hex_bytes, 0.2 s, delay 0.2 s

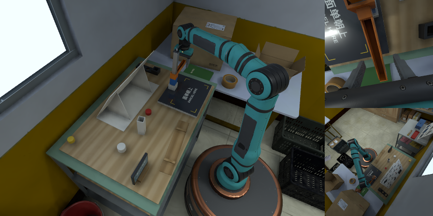R 155 816 1033, 0 100 -1, -89 0 45, 64. Base. Camera 959, 3 78 63, 100 -4 0

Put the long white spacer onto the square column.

8138395D87FE79371B5D5800800800
